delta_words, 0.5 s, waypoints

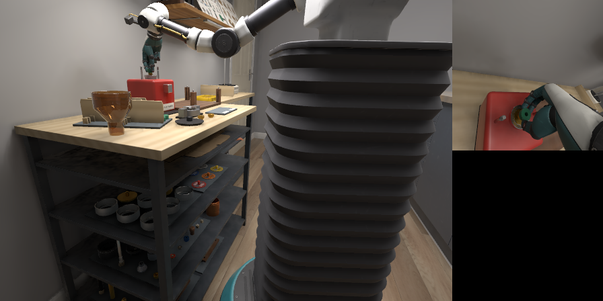R -337 -8 1078, 1 100 -1, -54 1 84, 18, tips 9 30 124, 24 62 125, 6 62 125, -10 40 58, -22 40 53. Base. Camera 1025, 1 32 95, 100 -2 0

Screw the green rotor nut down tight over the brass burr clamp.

R up 1 tipaway 0 open 63t505463500i500536501m500536501r501500505l500499504 B500500500
